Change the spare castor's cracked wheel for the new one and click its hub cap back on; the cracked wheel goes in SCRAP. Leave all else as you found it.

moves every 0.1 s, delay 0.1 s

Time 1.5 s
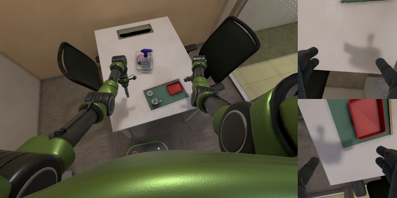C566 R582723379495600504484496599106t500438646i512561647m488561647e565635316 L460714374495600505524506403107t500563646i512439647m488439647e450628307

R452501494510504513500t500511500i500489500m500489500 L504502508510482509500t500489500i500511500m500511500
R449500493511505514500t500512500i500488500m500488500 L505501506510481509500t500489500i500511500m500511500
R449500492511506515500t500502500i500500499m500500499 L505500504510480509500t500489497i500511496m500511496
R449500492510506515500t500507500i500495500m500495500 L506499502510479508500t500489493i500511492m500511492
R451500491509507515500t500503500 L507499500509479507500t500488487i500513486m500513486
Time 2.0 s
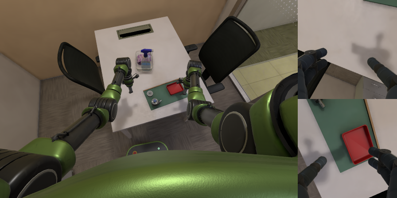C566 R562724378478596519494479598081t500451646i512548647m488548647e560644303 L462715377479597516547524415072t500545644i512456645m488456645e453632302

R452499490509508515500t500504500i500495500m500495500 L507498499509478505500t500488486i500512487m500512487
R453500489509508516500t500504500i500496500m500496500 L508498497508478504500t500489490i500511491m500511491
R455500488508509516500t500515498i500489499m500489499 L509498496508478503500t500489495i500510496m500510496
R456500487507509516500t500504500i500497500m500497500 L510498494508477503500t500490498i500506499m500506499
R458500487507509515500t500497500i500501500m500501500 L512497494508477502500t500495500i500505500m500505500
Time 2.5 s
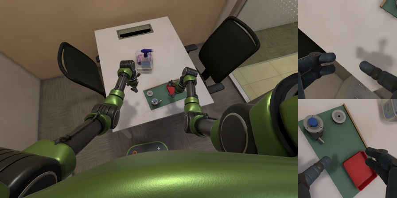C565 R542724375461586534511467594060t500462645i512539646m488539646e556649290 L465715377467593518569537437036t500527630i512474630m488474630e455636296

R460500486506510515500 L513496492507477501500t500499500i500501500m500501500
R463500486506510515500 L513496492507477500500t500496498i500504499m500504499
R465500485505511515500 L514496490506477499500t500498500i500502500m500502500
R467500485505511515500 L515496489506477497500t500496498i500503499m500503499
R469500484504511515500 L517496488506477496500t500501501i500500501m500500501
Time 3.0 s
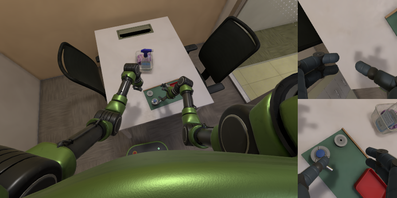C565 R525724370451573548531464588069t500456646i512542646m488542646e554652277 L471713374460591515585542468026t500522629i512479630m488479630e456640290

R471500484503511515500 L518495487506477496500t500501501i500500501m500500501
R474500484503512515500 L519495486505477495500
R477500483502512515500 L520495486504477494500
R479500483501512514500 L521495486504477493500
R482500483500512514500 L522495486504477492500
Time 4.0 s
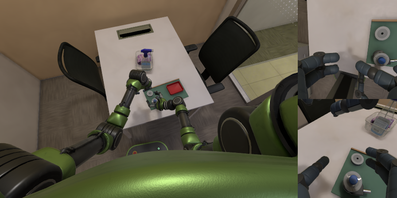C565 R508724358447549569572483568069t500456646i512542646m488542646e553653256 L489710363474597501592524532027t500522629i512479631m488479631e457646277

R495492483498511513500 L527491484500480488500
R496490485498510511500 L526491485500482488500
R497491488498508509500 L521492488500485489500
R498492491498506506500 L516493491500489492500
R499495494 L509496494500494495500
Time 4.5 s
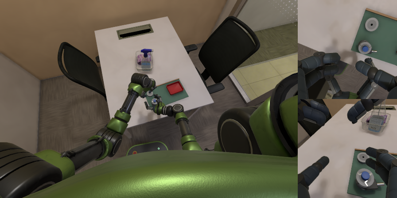C565 R506721352450543575583498556069t500456646i512542646m488542646e554652247 L500706357491600496583509555027t500522629i512479631m488479631e456649271

R499497497500502502500
L501499499500499499500
L500499499
hold
hold
hold
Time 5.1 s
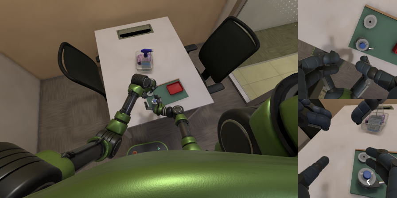C565 R506720351451542576584500554069t500456646i512542646m488542646e555652245 L502706356494600496581507559027t500522629i512479631m488479631e456649269

hold
R499499498 L499499498
hold
R499499498 L499499498
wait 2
B500498502
B499492508
B497484517
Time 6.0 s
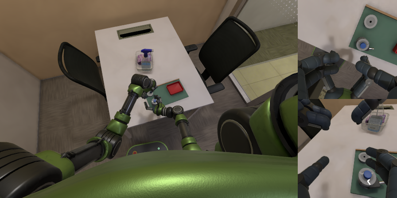C565 R506720351451542576584500554069t500456646i512542646m488542646e555652244 L502705356494600496581507559027t500522629i512479631m488479631e456649269

B496475526
B495467534
B495460541
B494454548
B494448554
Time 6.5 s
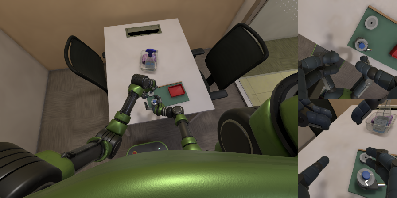C565 R506720351451542576584500554069t500456646i512542646m488542646e553652244 L502705356494600496581507559027t500522629i512479631m488479631e454649270

B493444559
B493440562
B493438565
B493436566
B493436567
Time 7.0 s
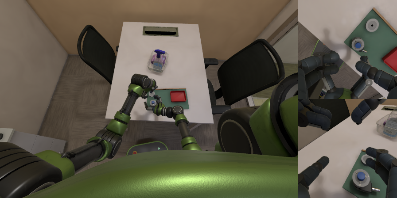C565 R505720351451542576584500554069t500456646i512542646m488542646e552652244 L502705357494600496581507559027t500522629i512479631m488479631e453649271

B493438566
B493440563
B493443559
B494447555
B495453549
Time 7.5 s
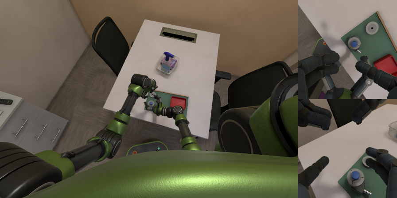C565 R505720351451542576584500554069t500456646i512542646m488542646e551652244 L501705356494600496581507559027t500522629i512479631m488479631e453649270

B495460543
B495467535
B496474527
B497482519
B498491510
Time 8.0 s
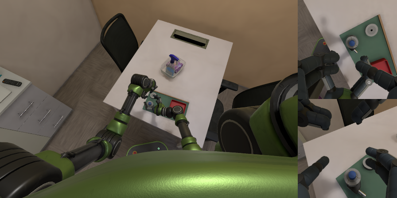C565 R505720351451542576584500554069t500456646i512542646m488542646e553652244 L501705356494600496581507559027t500522629i512479631m488479631e454649269

hold
hold
hold
hold
hold
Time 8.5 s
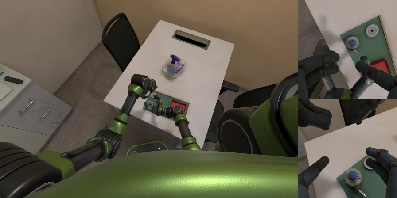C565 R506720351451542576584500554069t500456646i512542646m488542646e556652244 L502706356494600496581507559027t500522629i512479631m488479631e456649269

hold
R501502499 L500502499
R499508499e500509501 L499508499e500509500
R499517499e500518501 L499518499e500518500
R499526499e500525501 L499526499e500525500
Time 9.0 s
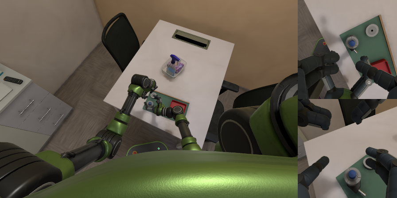C565 R505720351451542576584500554069t500456646i512542646m488542646e555651245 L501706356494600496581507559027t500522629i512479631m488479631e455649269

R499530499e500527503 L500531499e500527500
R500530499e500527503 L500530499e500527500
R500527499e500527501 L500527499e500527500
R500520499e500526497 L500520499e500527500
hold
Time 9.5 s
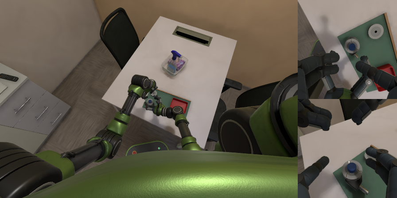C565 R505721351451542576584500554069t500456646i512542646m488542646e555651245 L501707356494600496581507559027t500522629i512479631m488479631e456648269

hold
hold
hold
R500506500500501500500 L500506499
R501514500500503500500 L502513499
R502524501500505500500 L504525498
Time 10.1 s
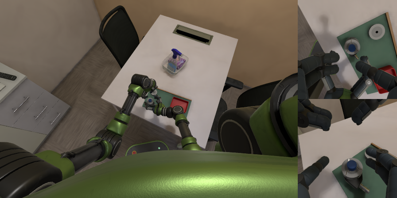C565 R505720351451542576584500554069t500456646i512542646m488542646e555652245 L502706356494600496581507559027t500522629i512479631m488479631e456649269

R503532502500507500500 L505534498500501500500
R502537504500506500500 L506539497
R500537506500505500500 L506539497
R499531506 L505532498
R498522505500502499500 L503524498
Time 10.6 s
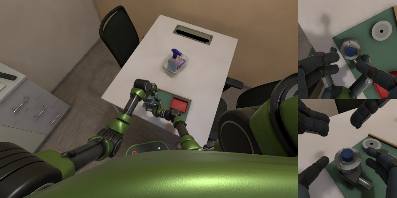C565 R506733353457542580588500547069t500456646i512542646m488542646e554653252 L504719356494600495581508558027t500522629i512479631m488479631e457649271

R498512503 L501514498
hold
hold
R500500499
hold
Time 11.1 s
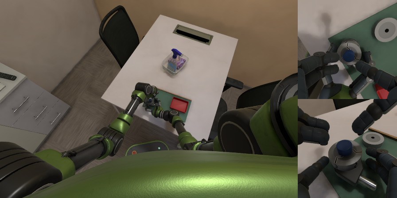C565 R506739354459542581589500546069t500456646i512542646m488542646e554653257 L505726355494600496581507558027t500522629i512479631m488479631e458648271

R500500499
hold
L500499500
hold
L500499500
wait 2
Rt500505500i500495500m500495500 L500500499
R499500500 L500501499
Rt500505500i500495500m500495500 L500503499
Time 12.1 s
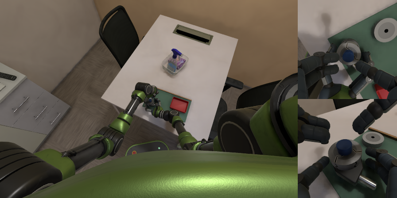C565 R506739354459542581589500546063t500459646i512539646m488539646e554653258 L505726356494600496581507558027t500522629i512479631m488479631e458648272

Rt500505500i500495500m500495500 L500504499
Rt500505500i500495500m500495500 L499504499
Rt500505500i500495500m500495500 L499504499
R500500499t500505500i500495500m500495500 L499503499
R500502499t500505500i500495500m500495500 L500502499
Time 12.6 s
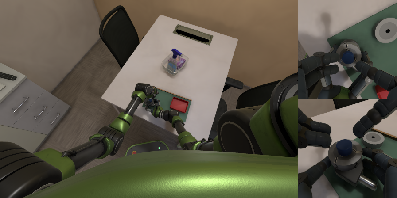C565 R506739354459542581589500546051t500466646i512533647m488533647e554653258 L505728356494600496581507558027t500522629i512479631m488479631e458648272

Rt500505500i500495500m500495500 L500501499
Rt500505499i500497500m500497500
Rt500514496i500490498m500490498
Rt500523492i500483495m500483495
Rt500525491i500481494m500480494
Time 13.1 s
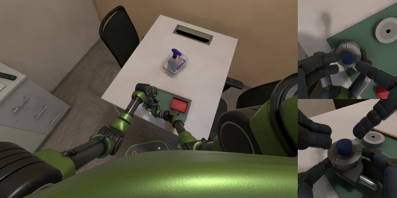C565 R506739355458542581589500546045t500469645i512531647m488531647e554653259 L505728356494600496581507558027t500522629i512479631m488479631e458648273

Rt500525492i500480495m500479495
Ri500480495 L500502499
L500505499
L500509499
L500511499
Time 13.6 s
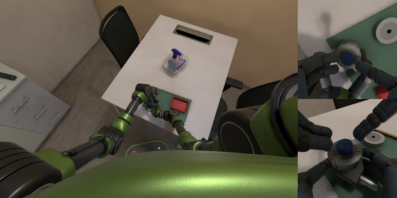C565 R506739355459542581589500546044t500470645i512531646m488531646e554653259 L505729356494600496581507558027t500522629i512479631m488479631e458648273

L500511498
L500511498
L500509499
hold
hold
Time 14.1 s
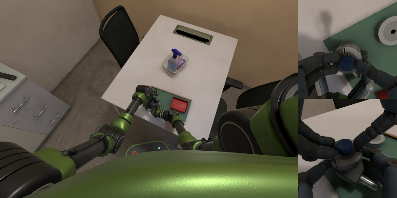C565 R506740355459542581589500546044t500470645i512531646m488531646e554654259 L505733356494600496581507558025t500521628i512479631m488479631e459647274

hold
L498503498
Lt500503503
Lt500499503i500505500m500505500
Lt500497502
Li500505500m500505500
Lt500496501i500505500m500505500
Lt500501501i500501500m500501500
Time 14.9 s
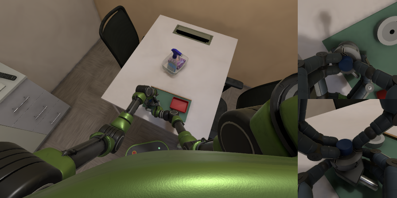C565 R506740355458542581589500546044t500470645i512530646m488531646e554654259 L505733356495600496581506558017t500517628i512483631m488483631e459647274

Lt500496498i500505497m500505497
Lt500490495i500509495m500509495
Lt500486491i500511493m500512493
Lt500487492i500511494m500511494
L499500498t500487493
L500498499
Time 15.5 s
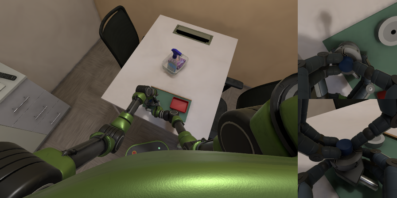C565 R506739355458542581589500546044t500470645i512530646m488531646e554654259 L505734356494600496581507558014t500516627i512484630m488484630e459647275

L501495499
L501492500
L501489500
L501486501
L501488500
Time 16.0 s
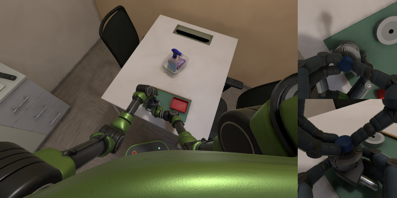C565 R506739354458542581589500546044t500470645i512530646m488531646e554654258 L505731356494600496581507558013t500515627i512484631m488484630e459647274

L500490500t500490494i500513493m500511494
hold
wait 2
L500499499
hold
hold
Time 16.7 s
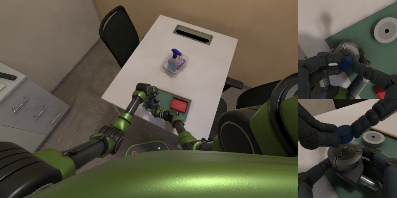C565 R506739355458542581589500546044t500470645i512530646m488531646e554654259 L505728356494600496581507558013t500514626i512484631m488485630e459648273

R500499499t500512497i500490498m500489498 L499491499t500492497i500511494m500510495
R500498499t500501500i500499500m500499500 L495483501t500493498i500510495m500509496
Rt500499500i500501500m500501500 L481480507t500494498i500509495m500508496
Rt500498500i500503500m500503500 L465482513t500494498m500507497
R499498499t500497500i500504500m500504500 L451487519m500506497
Rt500492500i500508500m500508500 L444492522t500495498i500508496
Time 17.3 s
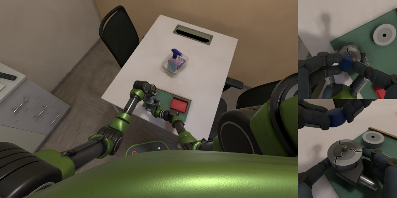C565 R506739354459542581589500546049t500467645i512533647m488533647e554653258 L500723358494600496581507558014t500515628i512484631m488485630e456648272

Rt500490500i500508500m500508500 L442495522
R500499499 L446497521
R500496499499500500500t500496501 L456497516m500505497
R500491499498500499500i500502500 L468498512i500507496
R500482499494500497500 L481498506
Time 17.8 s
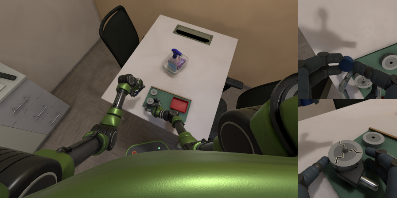C565 R506739354459543580589500546067t500457645i512541647m488541647e554653257 L479721367495600496581507558014t500516628i512484631m488485630e451647276

R499475499490500495500
R499476500486500492500 L497499500
R499482500483500490500
R499489501480500489500
R498493501479501488500
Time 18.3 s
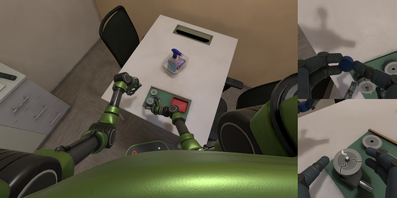C565 R505731354462557573589500546068t500457646i512542647m488541647e555653250 L474720369494600496581507558014t500516628i512484631m488485630e450647278

R498494502479501488500
R499495501479501488500
R499495501479501488500
R499495501478501488500
R498496501478501488500
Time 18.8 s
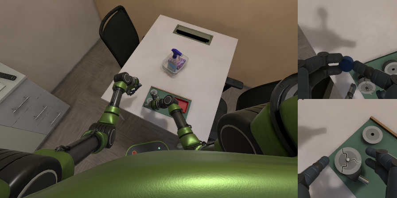C565 R505729355474582552589499546068t500457646i512542647m488541647e555653255 L474720369494600496581507558014t500516628i512484631m488485630e450647277

R498496501478500488500
R498496501478500488500
R498496501479500488500
R497496502480500488500
R498496501481500489500
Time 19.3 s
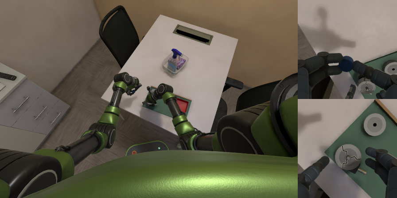C565 R505728355490597523589498546068t500457646i512542647m488541647e551653269 L474720369494600496581507558014t500516628i512484631m488485630e450647277

R498497501484500491500
R499497500488501493500
R499498500493500496500
hold
hold
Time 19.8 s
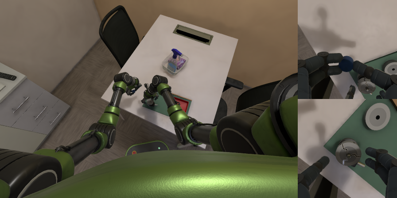C565 R504728355502600502589497546068t500457646i512542647m488541647e546651282 L474720369494600496581507558014t500516628i512484631m488485630e450647277

Lm500505498
hold
hold
R500505499
R501510499
R501513499
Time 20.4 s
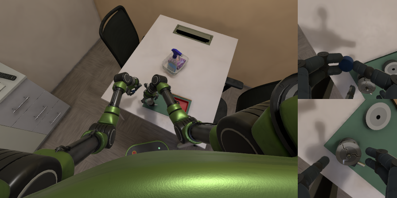C565 R504728355502600501589498546068t500457646i512542647m488541647e546651283 L474720369494600496581507558014t500516628i512484631m488485630e450647277

R501513500
R501509500
hold
R500501499
hold
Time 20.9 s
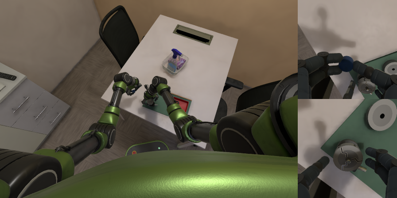C565 R505733355502600501589498546068t500457646i512542647m488541647e546651284 L474720369494600496581507558014t500516628i512484631m488485630e450647277

hold
Rt500508500i500492500m500492500
Rt500512500i500488500m500488500
Rt500512500i500488500
Rt500503499i500497499m500497499
Rt500505498i500496499m500496499
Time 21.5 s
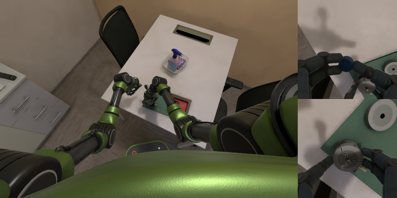C565 R505733355502600501589498546049t500466646i512533647m488533647e546651284 L474720369494600496581507558014t500516628i512484631m488485630e450647277

Rt500509497i500493498m500493498
R500495499t500510498i500492499m500492499
R500488499t500510499i500490499m500491499
R501480499
R502474499500501500500t500510498
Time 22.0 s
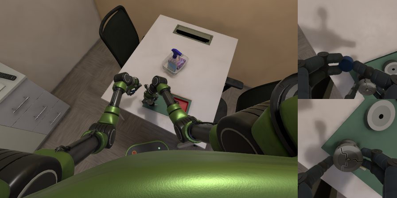C565 R505731355502600501589498546047t500468645i512532647m488532646e546651283 L474720369494600496581507558014t500516628i512484631m488485630e450647277

R513475498500503500500
R531483496500506500500
R549493494500508500500 Lt500494497m500504499
R560499493500510500500
R565502492500511500500
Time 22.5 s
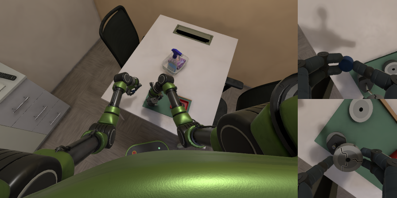C565 R516724354502600501592498540047t500468645i512532647m488532647e549652278 L474720369494600496581507558014t500516628i512484631m488485631e450647277

R567503492500512499500
R567504492500512499500
R567504493500512499500
R567506492500512499500
R566509493500511499500
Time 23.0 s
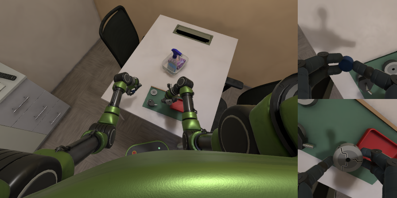C565 R543725351502600501597498524047t500468645i512532647m488532647e553653270 L474720369494600496581507558014t500516628i512484631m488485631e450647277

R556518493500510499500
R538531495
R521536497500504499500
R509531499
R503521499
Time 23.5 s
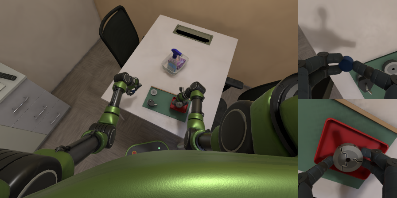C565 R561736349502600500599498513047t500468645i512532647m488532647e555653271 L474720369494600496581507558014t500516628i512484631m488485631e449647277

hold
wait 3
Rt500505499i500495499m500495499
Rt500499500i500499500m500499500
Rt500499500i500502500m500502500
Rt500498500i500503500m500503500
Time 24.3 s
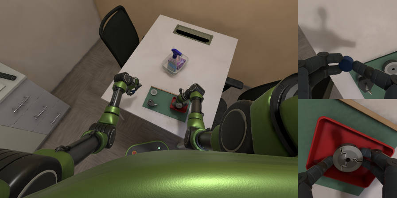C565 R562740349502600500599497513049t500466645i512532647m488532647e556653272 L474720369494600496581507558014t500516628i512484631m488485631e450647277

Rt500497500i500504500m500504500
Rt500497500i500504500m500504500
Rt500497500
hold
R499495499
R499486499
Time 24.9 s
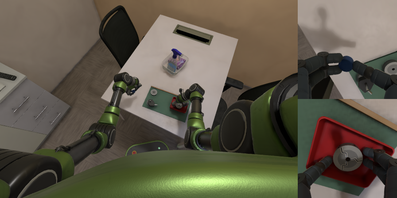C565 R562740349503600500599497513058t500462645i512537647m488537647e556653272 L474720369494600496581507558014t500516628i512484631m488485631e450647277

R493477503500501500500
R481472510500503500500
R466476519500506500500
R453485526500509500500
R445494531500511500500
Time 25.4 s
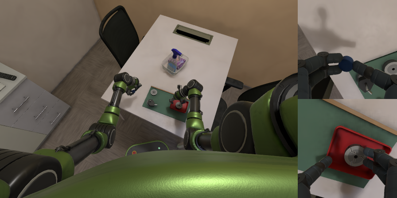C565 R555731353503600500600497508058t500462645i512538647m488537647e555653272 L474720369494600496581507558014t500516628i512484631m488485631e450647277

R441499534500512500500
R439500534500513501500
R439500535501513501500
R440500534501512501500
R442501533501512501500 Lm500505497
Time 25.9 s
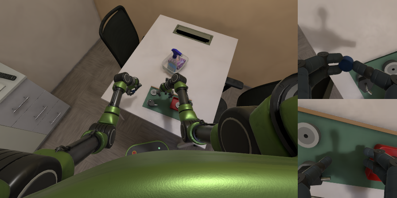C565 R531731367503600499600497491058t500462645i512538647m488537647e552651281 L474720369494600496581507558014t500516628i512484631m488485631e450647277

R449501528501510501500
R460500522501508501500
R474500514500505500500
R487499507500503500500
hold
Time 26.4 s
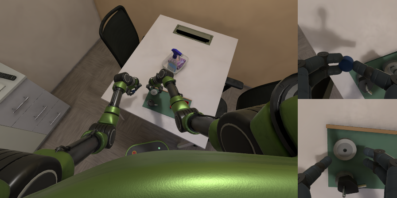C566 R513731378503600499598497479058t500462645i512538647m488537647e547648293 L474720369494600496581507558014t500516628i512484631m488485630e450647277

hold
R500499499
hold
R500500499t500496500i500503500m500503500
R500504499
R500510499m500503500
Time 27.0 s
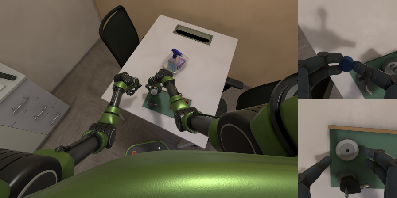C565 R513731378503600499598497478059t500461645i512538647m488538647e546647295 L474720369494600496581507558014t500516628i512484630m488485630e450647277

R500517499
R500522500
R500521500
R500517499
R500510499
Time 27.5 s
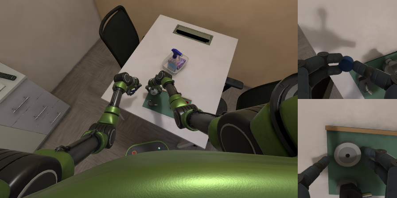C565 R513738378503600499598497478065t500458645i512540647m488540647e545646298 L474720369494600496581507558014t500516628i512484630m488485630e450647277

hold
hold
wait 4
R499499500
hold
hold
